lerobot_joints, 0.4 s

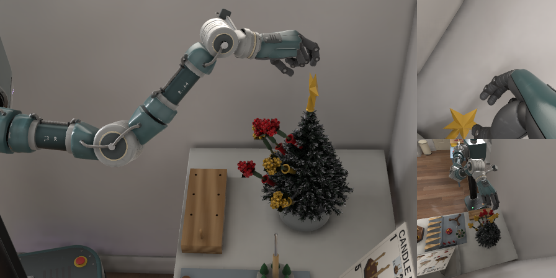R joints 85 23 -36 59 32 -66 18, 815 -204 538, 48 0 -88, 88 -2 48, 40, tips 15 19 124, 24 74 126, 6 74 125, -10 41 62, -22 39 57. Torso joints 697. Camera 466 -1380 1530, 7 70 -71, 98 -17 -6
{"j1.pos": 85.3, "j2.pos": 23.0, "j3.pos": -36.1, "j4.pos": 58.7, "j5.pos": 32.1, "j6.pos": -66.0, "j7.pos": 17.8, "grip.pos": 41, "thumb_x.pos": 15.0, "thumb_y.pos": 19.4, "thumb_z.pos": 124.4, "index_x.pos": 24.0, "index_y.pos": 74.1, "index_z.pos": 125.8, "middle_x.pos": 6.0, "middle_y.pos": 74.1, "middle_z.pos": 125.1, "ring_x.pos": -9.8, "ring_y.pos": 40.9, "ring_z.pos": 62.2, "little_x.pos": -21.7, "little_y.pos": 38.8, "little_z.pos": 56.6, "t1.pos": 697.4}

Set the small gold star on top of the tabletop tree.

{"j1.pos": 80.6, "j2.pos": 30.8, "j3.pos": -34.5, "j4.pos": 80.5, "j5.pos": 33.8, "j6.pos": -78.2, "j7.pos": 25.0, "grip.pos": 41, "thumb_x.pos": 15.2, "thumb_y.pos": 18.9, "thumb_z.pos": 124.4, "index_x.pos": 23.9, "index_y.pos": 74.2, "index_z.pos": 125.7, "middle_x.pos": 6.0, "middle_y.pos": 74.2, "middle_z.pos": 125.1, "ring_x.pos": -9.8, "ring_y.pos": 40.8, "ring_z.pos": 65.0, "little_x.pos": -20.9, "little_y.pos": 38.8, "little_z.pos": 59.1, "t1.pos": 701.1}
